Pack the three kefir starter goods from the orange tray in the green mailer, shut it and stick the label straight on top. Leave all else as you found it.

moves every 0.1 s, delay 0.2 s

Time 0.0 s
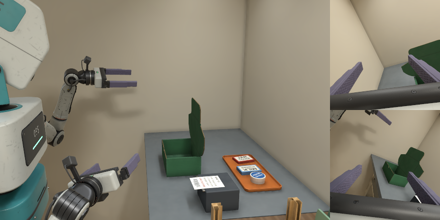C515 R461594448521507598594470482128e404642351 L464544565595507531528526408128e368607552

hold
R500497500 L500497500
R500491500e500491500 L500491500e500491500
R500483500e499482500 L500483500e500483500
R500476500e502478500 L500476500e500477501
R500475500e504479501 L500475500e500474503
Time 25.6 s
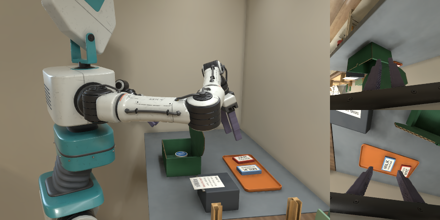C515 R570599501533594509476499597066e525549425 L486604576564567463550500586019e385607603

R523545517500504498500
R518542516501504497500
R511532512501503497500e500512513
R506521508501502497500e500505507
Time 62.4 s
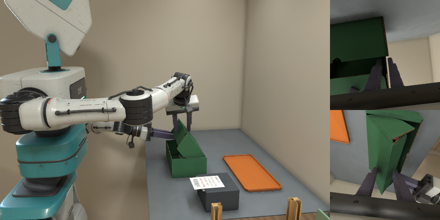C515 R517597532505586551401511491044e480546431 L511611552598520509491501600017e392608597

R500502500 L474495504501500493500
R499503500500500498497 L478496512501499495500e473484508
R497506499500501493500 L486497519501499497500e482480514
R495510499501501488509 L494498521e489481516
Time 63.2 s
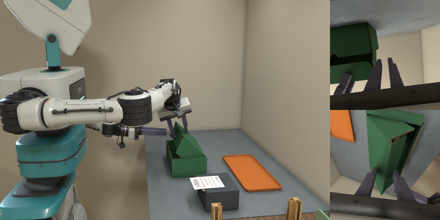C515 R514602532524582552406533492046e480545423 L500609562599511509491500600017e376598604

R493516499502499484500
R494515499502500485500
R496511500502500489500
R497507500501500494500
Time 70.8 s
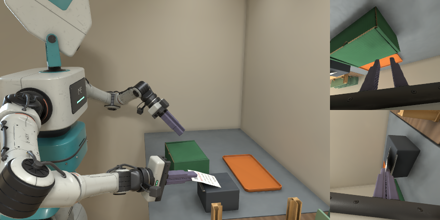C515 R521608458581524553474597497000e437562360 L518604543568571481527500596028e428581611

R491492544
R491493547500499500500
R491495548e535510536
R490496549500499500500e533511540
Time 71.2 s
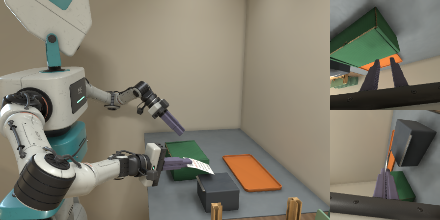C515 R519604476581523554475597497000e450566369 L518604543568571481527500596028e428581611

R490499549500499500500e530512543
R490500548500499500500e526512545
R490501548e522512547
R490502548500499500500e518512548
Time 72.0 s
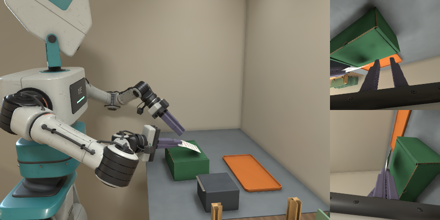C515 R513604516580523556475597496000e472576407 L518604543568571481527500596028e428582611

R498500507
hold
hold
R500503500 L501500499
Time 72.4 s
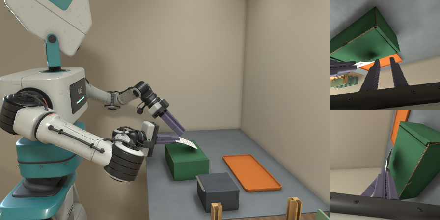C515 R512604522579524556474597495000e473577411 L518604543568571481527500596028e428582611

R501506500500499500500 L502501497
R501510500500498500500 L506503491
R500513499e498503497 L511505485
R500514499500499500500e498504499 L516507479
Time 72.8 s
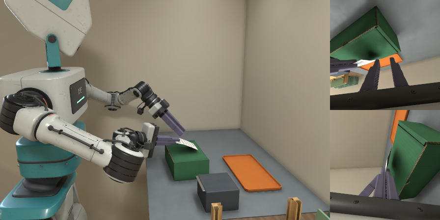C515 R512606522578524557474597495000e472578411 L519605541568571481527500596028e430583609

R500512500e498505499 L518508474
R500509500e498504500 L518509472
R500505500 L517510475
R500502500 L512511483
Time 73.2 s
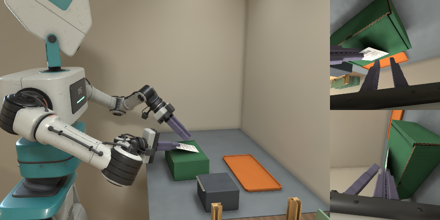C515 R512611522578524558474597495000e471580411 L526608530568571481527500596028e440588599

L507511490
L503511495
L501511498
L500509500
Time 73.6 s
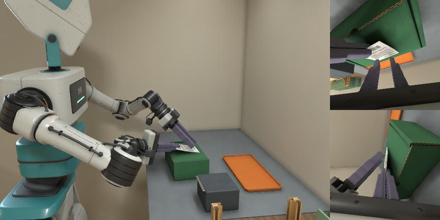C515 R512612522578524558474597495000e471580411 L529614524568571481527500596028e443591594

R500500500500500500514 L500505501
hold
hold
hold
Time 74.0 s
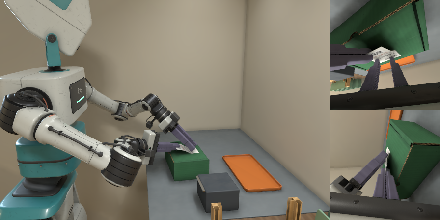C515 R512612522578524558474597495000e471580411 L529615524568570481527500596028e442592594

hold
hold
hold
hold
hold
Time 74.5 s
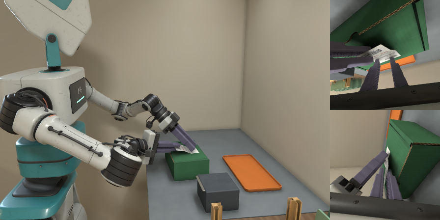C515 R512612522578524558474597495014e471580411 L529615524569570481527500596028e442592594

hold
R497500497
R493500494
R487499491
R487497488501499501500
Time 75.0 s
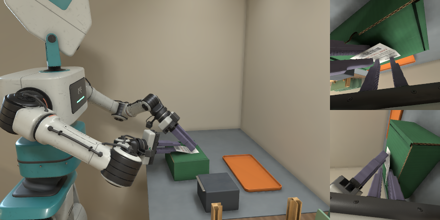C515 R510612521578524558474597495014e471580410 L529615524568570481527500596028e442592594

R490492484503498503500
R494487480506497506540
R497482478508496508540e495482464 L500500501
R498479477508496509540e492480461 L499497501
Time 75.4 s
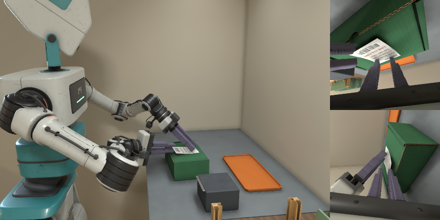C515 R506609515576524560472596497014e468579400 L529615524568570481527500596028e442592594

R499478477508495510540e488478460 L491496499
R499478477509495510535 L484496497
R498479477508495510500 L484501496
R498479477507496510500 L488505497
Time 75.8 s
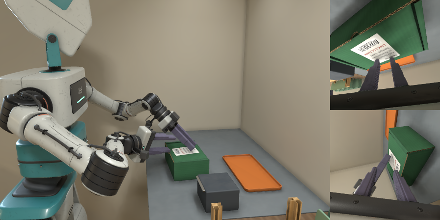C515 R504600505568525568459591508054e463569383 L527614524568571481527500596028e441592595

R499483482506497508500 L493506499
R499488488504497506500 L498505500
R500495494502498503500
hold
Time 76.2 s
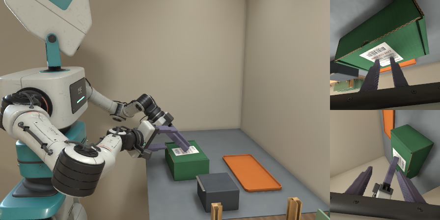C515 R503592497561526575447583514070e454562372 L522615523568570481527500596028e439593596

R501501500 L500501500
L498498500
L492496498
L486495497
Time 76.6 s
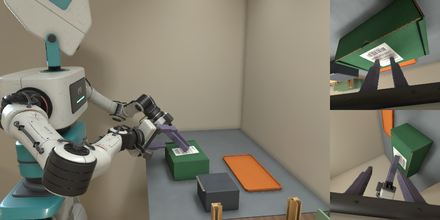C515 R503591496560526576445582515070e454561371 L522615523568571481527500596028e439593596

L484500496
L486505496
R500500500 L491506498
L497506500
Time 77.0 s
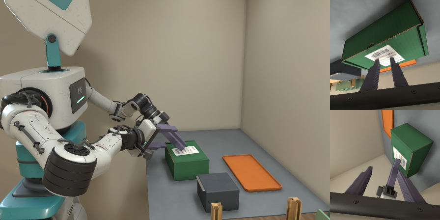C515 R503591496560526576445582515070e454561371 L516615522568571481527500596028e437594597

hold
hold
hold
hold
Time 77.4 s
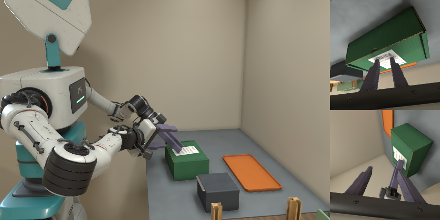C515 R503591496560526576445582515070e454561371 L515615522569570481527500596028e436594597

L500501500500500501540
L500496500500500501540
L500488504500500501540
L500481510500500501540e503487509
L500478520500500501534e498482516
L500478528500500501500
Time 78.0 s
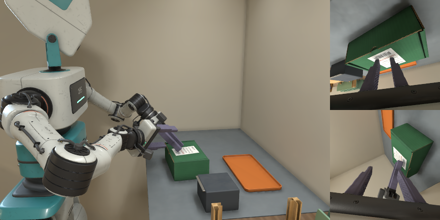C515 R503591496560526576445582515070e454561371 L515611524568571481527500596058e438591598

L500478534500500502500
L499479537500500502500
L499481535500500502500
L500484530501500502500
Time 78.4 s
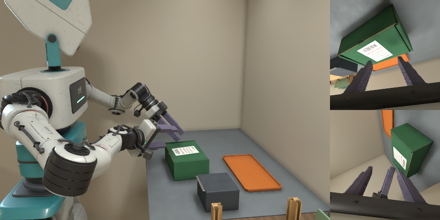C515 R503591496560526576445582515070e454561371 L515601538566573481527500596070e433582608

L500488522
L500493513
L500497506
hold
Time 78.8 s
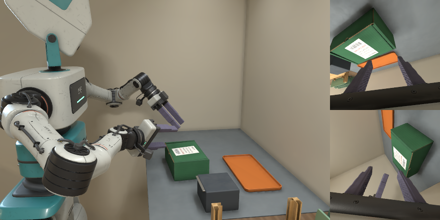C515 R503591496560526576445582515070e454561371 L516596548565574482527500596070e429577613

hold
hold
hold
hold
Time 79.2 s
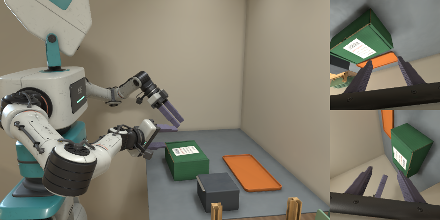C515 R503591496560526576445582515070e454561371 L516595548565574482527500596070e429577613

hold
hold
hold
hold
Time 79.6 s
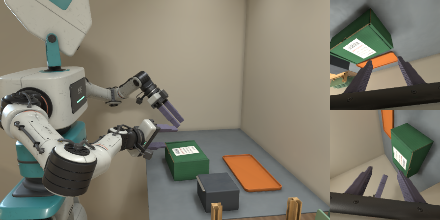C515 R503591496560526576445582515070e454561371 L516595548565574482527500596070e429577613

hold
hold
hold
hold
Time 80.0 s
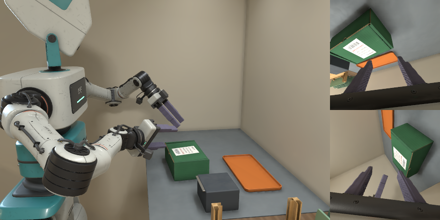C515 R503591496560526576445582515070e454561371 L516595548565574482527500596070e429577613

done
